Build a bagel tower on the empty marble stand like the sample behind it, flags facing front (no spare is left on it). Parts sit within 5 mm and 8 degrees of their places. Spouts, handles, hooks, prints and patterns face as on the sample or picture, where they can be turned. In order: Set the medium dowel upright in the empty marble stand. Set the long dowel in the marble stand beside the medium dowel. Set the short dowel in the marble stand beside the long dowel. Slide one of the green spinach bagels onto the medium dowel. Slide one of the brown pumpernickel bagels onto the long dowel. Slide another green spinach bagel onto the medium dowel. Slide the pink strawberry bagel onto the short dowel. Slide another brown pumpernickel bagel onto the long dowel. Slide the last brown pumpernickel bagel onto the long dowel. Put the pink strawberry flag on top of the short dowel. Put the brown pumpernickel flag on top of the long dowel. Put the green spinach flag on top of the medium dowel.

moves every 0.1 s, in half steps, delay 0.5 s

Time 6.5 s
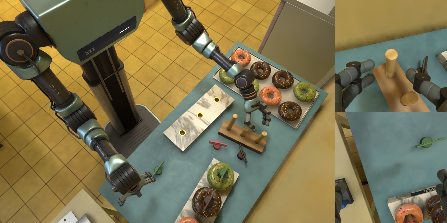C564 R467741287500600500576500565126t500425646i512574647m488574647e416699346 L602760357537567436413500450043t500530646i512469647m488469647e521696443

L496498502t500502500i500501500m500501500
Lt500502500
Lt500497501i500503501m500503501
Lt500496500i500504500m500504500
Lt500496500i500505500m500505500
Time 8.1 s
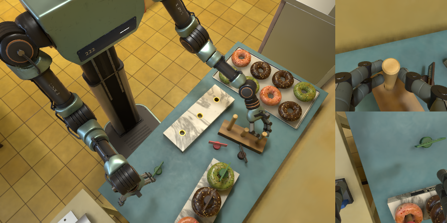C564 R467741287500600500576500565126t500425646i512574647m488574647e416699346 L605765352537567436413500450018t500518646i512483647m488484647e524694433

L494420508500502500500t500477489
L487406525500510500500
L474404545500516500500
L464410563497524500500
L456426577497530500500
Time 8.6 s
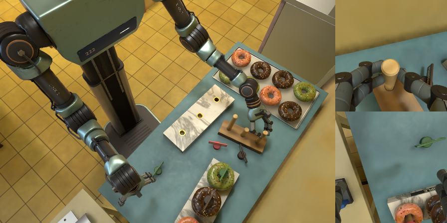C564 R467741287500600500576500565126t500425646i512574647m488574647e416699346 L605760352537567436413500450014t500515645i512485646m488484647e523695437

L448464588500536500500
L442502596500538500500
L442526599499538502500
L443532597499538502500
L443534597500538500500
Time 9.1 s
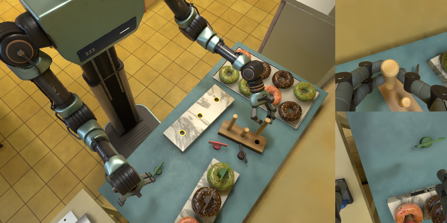C564 R467741287500600500576500565126t500425646i512574647m488574647e416699346 L599738362529567432408500461014t500515645i512485646m488484647e525692460

L443532597500538500500
L442534599500540500500
L442532596497540500500
L442532596499538502500
L445530589500536500500
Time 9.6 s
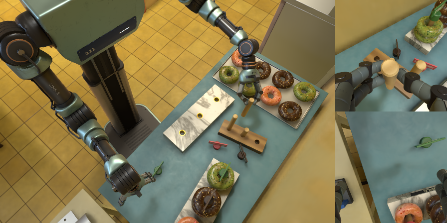C564 R467741287500600500576500565126t500425646i512574647m488574647e416699346 L584740386505567426400500493014t500515645i512484646m488484647e527679485

L456524570500528500500
L466516550500520500500
L481506526500512500500
hold
hold
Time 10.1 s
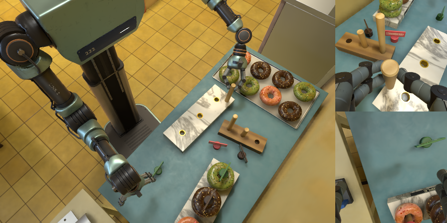C564 R467741287500600500576500565126t500425646i512574647m488574647e416699346 L570749411480567428403500526014t500515645i512484646m488484647e527670496

hold
hold
hold
L496496502
hold
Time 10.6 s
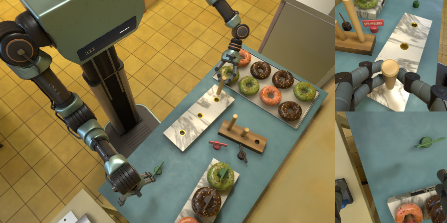C564 R467741287500600500576500565126t500425646i512574647m488574647e416699346 L564753420471567431408500538014t500515645i512484646m488484647e526669497

hold
L497496500
hold
L495498496501500498500
L489500485502500497500
L484502471505500494500
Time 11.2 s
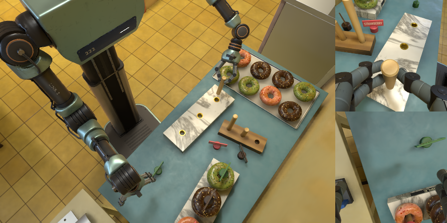C564 R467741287500600500576500565126t500425646i512574647m488574647e416699346 L564753420471567431408500538014t500515645i512484646m488484647e526669497

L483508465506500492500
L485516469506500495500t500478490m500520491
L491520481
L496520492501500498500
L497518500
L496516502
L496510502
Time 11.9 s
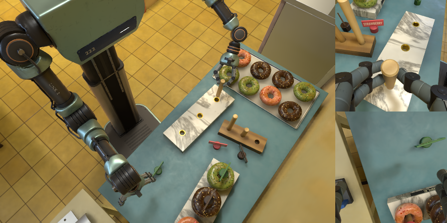C564 R467741287500600500576500565126t500425646i512574647m488574647e416699346 L562754414474570434408502538014t500515645i512484646m488484647e524672496

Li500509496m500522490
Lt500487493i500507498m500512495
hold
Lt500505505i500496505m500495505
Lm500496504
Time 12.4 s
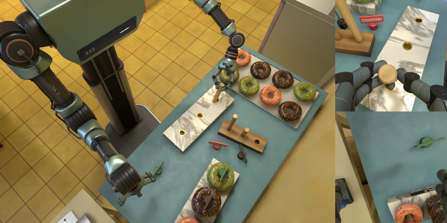C564 R467741287500600500576500565126t500425646i512574647m488574647e416699346 L561760413474571435408502538004t500511644i512496642m488484647e522677493

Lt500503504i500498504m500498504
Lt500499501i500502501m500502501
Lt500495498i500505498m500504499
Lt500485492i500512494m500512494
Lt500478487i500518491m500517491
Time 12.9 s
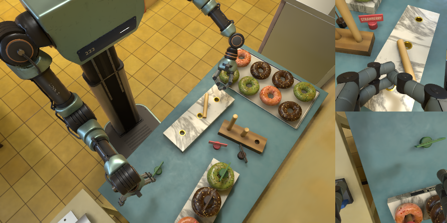C564 R467741287500600500576500565126t500425646i512574647m488574647e416699346 L561760413475571435408502538000t500505643i512496644m488495644e522677493

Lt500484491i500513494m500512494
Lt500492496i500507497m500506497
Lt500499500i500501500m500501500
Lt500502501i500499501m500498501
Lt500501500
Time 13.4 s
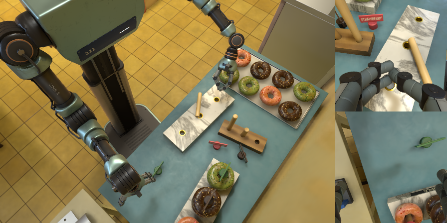C564 R467741287500600500576500565126t500425646i512574647m488574647e416699346 L561760413475571435408502538000t500503644i512497645m488497645e522677493

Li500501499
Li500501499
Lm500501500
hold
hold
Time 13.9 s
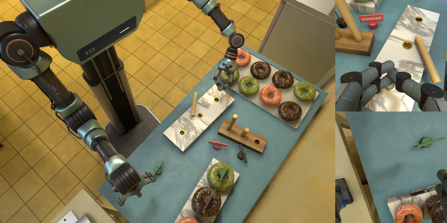C564 R467741287500600500576500565126t500425646i512574647m488574647e416699346 L561760413475571435408502538000t500504644i512496647m488495646e522677493

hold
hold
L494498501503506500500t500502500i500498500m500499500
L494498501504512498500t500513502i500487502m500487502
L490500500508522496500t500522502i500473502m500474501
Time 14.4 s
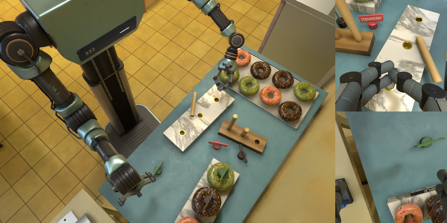C564 R467741287500600500576500565126t500425646i512574647m488574647e416699346 L561760413475571435408502538000t500504644i512496646m488495646e522677493

L487502501510530493500t500524501i500471500m500471500
L487500501513536492500t500522499i500479499
L486500502513536492500t500514499
L486500502512538491500
L484502501510538490500
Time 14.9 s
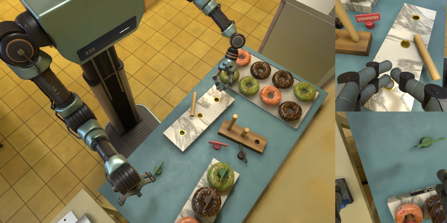C564 R467741287500600500576500565126t500425646i512574647m488574647e416699346 L560760413470573439411502546013t500515646i512485648m488485648e522678491

L486500499511536488500
L484500501511536488500
L484500501509538487500
L484502501509538487500
L484502501508538486500
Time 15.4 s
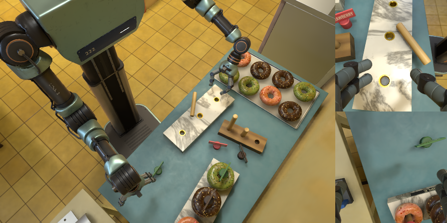C564 R467741287500600500576500565126t500425646i512574647m488574647e416699346 L557761414460581458431503572056t500537645i512464647m488464647e524682484

L483500503507538488500
L483500503505538486500
L482502501505538486500
L483502503503538485500
L483502503503536485500
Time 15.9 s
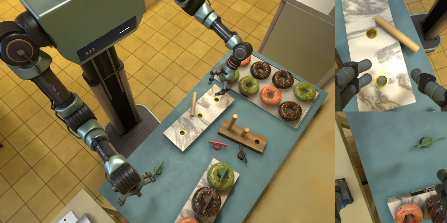C564 R467741287500600500576500565126t500425646i512574647m488574647e416699346 L554762414459589481461502592056t500537645i512464647m488464647e522687478

L483502503502536484500
L482502501501538486500
L483500503499538484500
L483502503499536484500
L482502504498536486500
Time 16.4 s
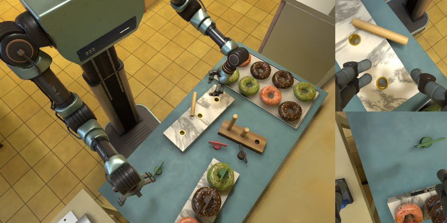C564 R467741287500600500576500565126t500425646i512574647m488574647e416699346 L551763415466594495491502600056t500537645i512464647m488464647e517691475

L483502503496538485500
L482502504495538486500
L482502504495538486500
L484502505493536485500
L484502505492538487500
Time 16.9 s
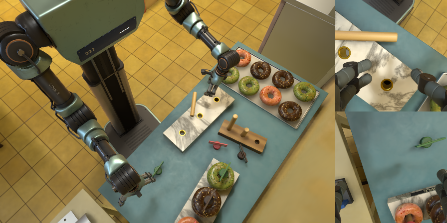C564 R467741287500600500576500565126t500425646i512574647m488574647e416699346 L547764416479598504524501597056t500537645i512464647m488464647e510694475

L485502504492536487500
L485504504491536488500
L484504505491538488500
L484502505488538489500
L484502505488538489500
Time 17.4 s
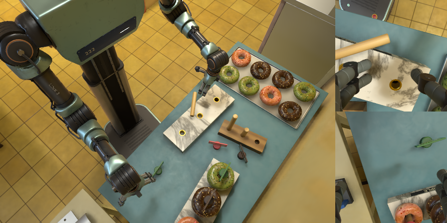C564 R467741287500600500576500565126t500425646i512574647m488574647e416699346 L543765417493600504555501584056t500537645i512464647m488464647e502695479

L485502507487536491500
L485502507486536492500
L485504507486536492500
L484504505488538493500
L484502505486538495500
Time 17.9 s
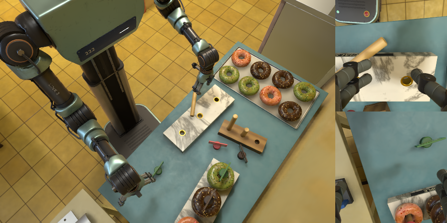C564 R467741287500600500576500565126t500425646i512574647m488574647e416699346 L540766417503600495579500561056t500537645i512464647m488464647e495692485

L485502507486538495500
L488504506485536497500
L486504505485536497500
L485502507484536498500
L485502507484536498500
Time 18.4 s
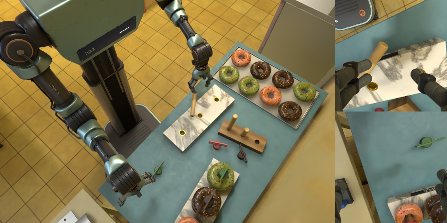C564 R467741287500600500576500565126t500425646i512574647m488574647e416699346 L537767418505598482595501532056t500537645i512464647m488464647e494687494

L488502506486534499500
L490502503489528502500
L493500502492520501500
L496500502
hold
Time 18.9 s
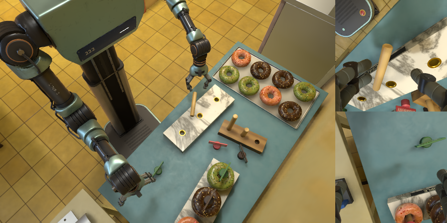C564 R467741287500600500576500565126t500425646i512574647m488574647e416699346 L533769419500595468600500499056t500537645i512464647m488464647e497680501

L497498500
hold
hold
hold
L496518492t500492500i500509500m500508500
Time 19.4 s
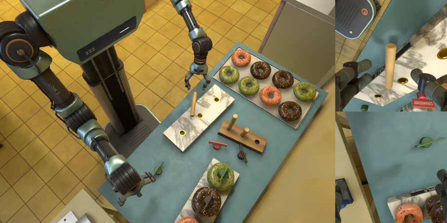C564 R467741287500600500576500565126t500425646i512574647m488574647e416699346 L532769420494593463599500484056t500537645i512464647m488464647e500678502

L495540484t500497500i500503500m500502500
L492556477500502500500t500489498i500509498m500508498
L492558477t500495500i500506500m500505500
L494548478
L496534485t500498501m500503501
L498518493t500491498i500506498m500507498
Lt500499500i500501500m500502500
Li500499500
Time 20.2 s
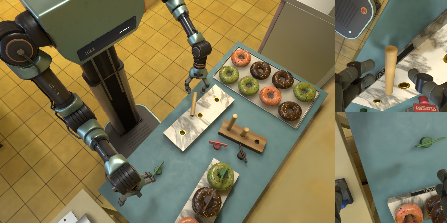C564 R467741287500600500576500565126t500425646i512574647m488574647e416699346 L531778416494593463599500484042t500530644i512471646m488470646e492688493

hold
Lt500497500i500504500m500503500
Lt500496500m500505500
hold
Lt500496500i500504500m500504500
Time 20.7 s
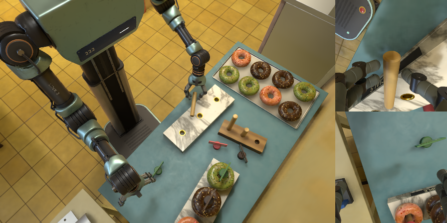C564 R467741287500600500576500565126t500425646i512574647m488574647e416699346 L531784414494593463599500484034t500526645i512475646m488475646e490691489

Li500504500m500505500
Lt500496500i500504500
Lt500496500i500504500m500505500
Lt500499500i500504500m500505500
Lt500497499i500502499m500503499
Lt500488495i500509496m500509496
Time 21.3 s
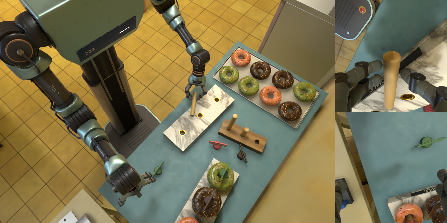C564 R467741287500600500576500565126t500425646i512574647m488574647e416699346 L531784414494593463599500484024t500521645i512480646m488480646e490691489

Lt500479491i500515494m500515494
Lt500477489i500517493m500517493
L497496500i500517493m500517493
L497478500t500478490i500518493
L499458502m500518493
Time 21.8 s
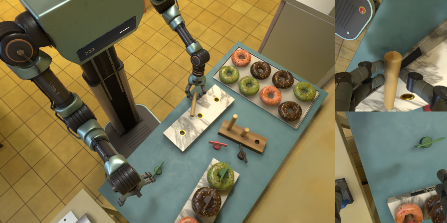C564 R467741287500600500576500565126t500425646i512574647m488574647e416699346 L531784414494593463599500484018t500519645i512484646m488484647e490691489

L500436500501498498500
L499428502503492500500
L504440501510482500500
L509466502516472499500
L510482500518464499500
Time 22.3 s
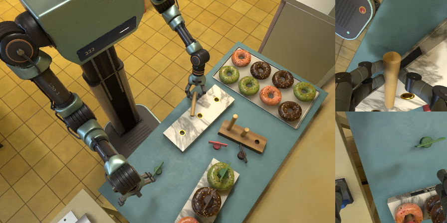C564 R467741287500600500576500565126t500425646i512574647m488574647e416699346 L531782414494593463599500484015t500517644i512484646m488485646e491689491

L510490500517464500500
L510490500519462501500
L512492501519464504500
L512492501519464504500
L512492501518464506500
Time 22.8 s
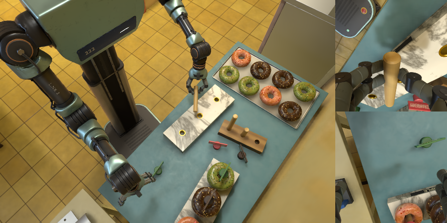C564 R467741287500600500576500565126t500425646i512574647m488574647e416699346 L533769414500595470600500498015t500517644i512484646m488485646e493686495

L510490503518464506500
L512490501517464507500
L512492501517464507500
L513492502516464509500
L512492501515464511500
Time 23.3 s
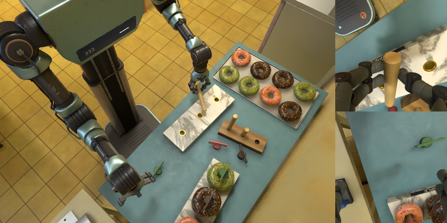C564 R467741287500600500576500565126t500425646i512574647m488574647e416699346 L536767414504599487595500530015t500517644i512484646m488485646e491692486

L513492502516464512500
L513490502515464513500
L513490502512464514500
L513492502512464514500
L514492505512464514500
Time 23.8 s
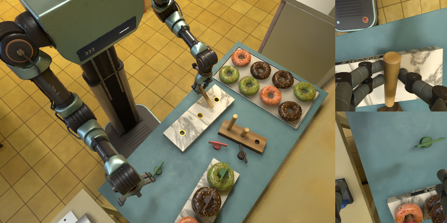C564 R467741287500600500576500565126t500425646i512574647m488574647e416699346 L539765415498600502581500559015t500517644i512484646m488485646e496697478

L514492505509464514500
L512492504508464516500
L515490503507464518500
L515490503507464518500
L515492503505464516500
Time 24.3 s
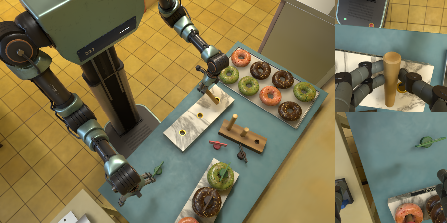C564 R467741287500600500576500565126t500425646i512574647m488574647e416699346 L543764416484598511557500582015t500517644i512484646m488485646e505697471

L512492504504464518500
L512492507503464520500
L514492505501464518500
L514492505500466517500
L514490505500464517500
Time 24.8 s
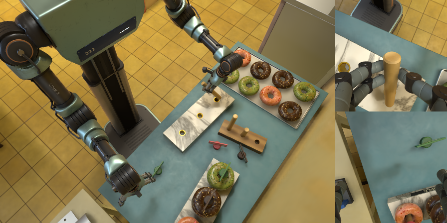C564 R467741287500600500576500565126t500425646i512574647m488574647e416699346 L546762416466594510528500596015t500517644i512484646m488485646e515695469

L512492507499464519500
L511492505497464518500
L511492505495464516500
L511492505495464516500
L511492508494464518500
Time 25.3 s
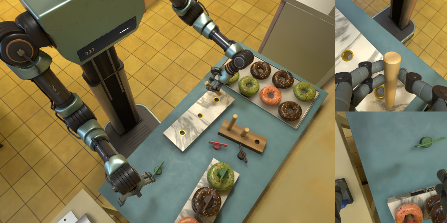C564 R467741287500600500576500565126t500425646i512574647m488574647e416699346 L550760417450586498497500600015t500517644i512484646m488485646e523690471

L511492508493464517500
L510494507491464516500
L511494505491464516500
L511494505489464515500
L510494507488464513500
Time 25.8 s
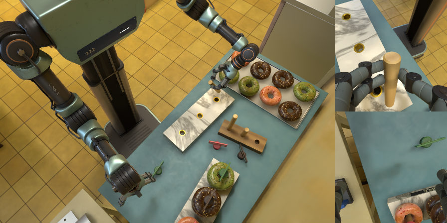C564 R467741287500600500576500565126t500425646i512574647m488574647e416699346 L553758418440577478465500594015t500517644i512484646m488485646e527686475

L508494506488464513500
L508496506488462513500
L508494506486464512500
L508496506485464511500
L508494506483464510500
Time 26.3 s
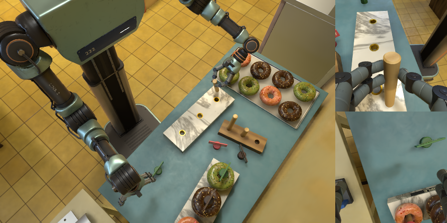C564 R467741287500600500576500565126t500425646i512574647m488574647e416699346 L557757419441565453437500578015t500517644i512484646m488485646e528682480

L508496506484464508500
L506494505482464507500
L506496505482466507500
L505496504486472505500
L502496504490480503500
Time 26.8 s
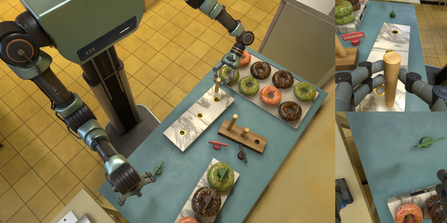C564 R467741287500600500576500565126t500425646i512574647m488574647e416699346 L560756420454552428416500554015t500517644i512484646m488485646e525680486

hold
hold
hold
L498498499500500500500
L497498498
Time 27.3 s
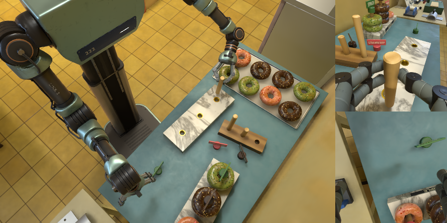C564 R467741287500600500576500565126t500425646i512574647m488574647e416699346 L563755420474539412404500528015t500517644i512484646m488485646e521680490

L492500484501500498500t500479491m500519492
L488502469504500498500
L488508462504500498500
L490516466504500498500
L494520478
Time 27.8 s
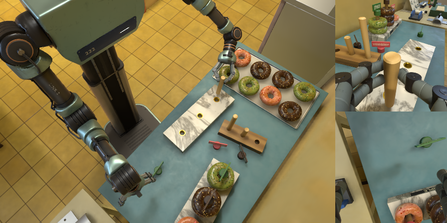C564 R467741287500600500576500565126t500425646i512574647m488574647e416699346 L563755420476537410403500526015t500517644i512484646m488485646e520680490

L496520492
L497518500
L496518502
L497510500
hold
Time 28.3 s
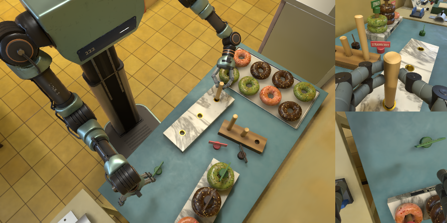C564 R467741287500600500576500565126t500425646i512574647m488574647e416699346 L561758413476540411403500526015t500517645i512485646m488485646e518684487

hold
hold
L499512502
L498520503
L496528502
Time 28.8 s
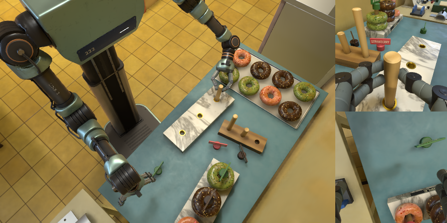C564 R467741287500600500576500565126t500425646i512574647m488574647e416699346 L561762413476540411403500526015t500517645i512485646m488485646e518686484

L495530504
L496530502
L498528503
L498520503
hold
L496506502t500478490m500517493
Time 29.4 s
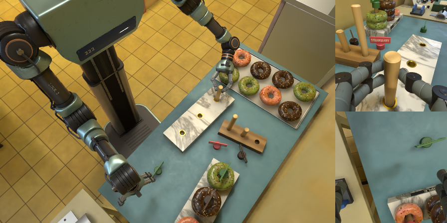C564 R466741287500600500576500565126t500425646i512574647m488574647e416699346 L561765412476539411403501526015t500517645i512485646m488485646e519688479

L496500502
hold
hold
hold
hold
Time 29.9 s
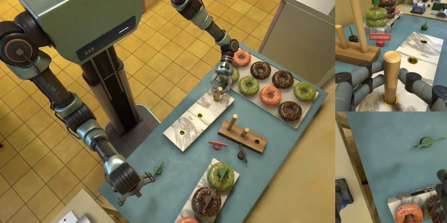C564 R466741287500600500576500565126t500425646i512574647m488574647e416699346 L561768413476539411403501526015t500517645i512485646m488485646e520689477

L497498500
hold
hold
hold
L497498500
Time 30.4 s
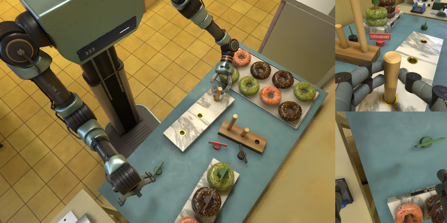C564 R467741287500600500576500565126t500425646i512574647m488574647e416699346 L561767413476540411403501526015t500517645i512485646m488485646e519689478

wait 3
Lt500479490i500517493
Lt500490496i500508497m500508497
L497500500t500501500i500500501m500500501
Lt500502500i500498500m500498500
Lt500502500i500497500m500497500
Lt500503500i500496499m500496499
Lt500509500i500491500m500490500
Lt500512500i500488500m500487500
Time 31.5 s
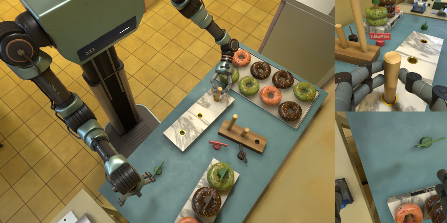C564 R467741287500600500576500565126t500425646i512574647m488574647e416699346 L561767413476540412403500526017t500518645i512484646m488484647e519689478

hold
Li500494500
Li500497500
hold
hold
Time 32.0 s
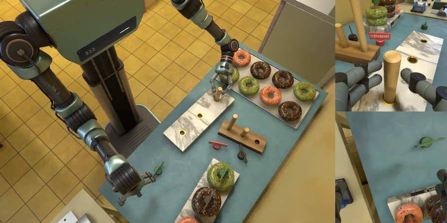C564 R467741287500600500576500565126t500425646i512574647m488574647e416699346 L561768413476540412403500526035t500527645i512475646m488475647e519689478

hold
L502492514
L506486529
L510478547
L511474555
L511476553
L508482540
L503488522
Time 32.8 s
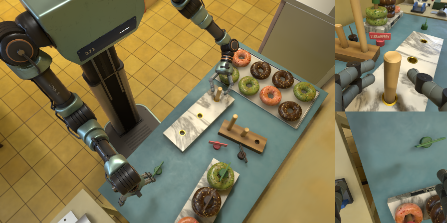C564 R467741287500600500576500565126t500425646i512574647m488574647e416699346 L562767414476540412403500526046t500532645i512469646m488469646e520688479

hold
hold
hold
L500484490501500498500t500505500i500495500m500495500
L503468480504502498500
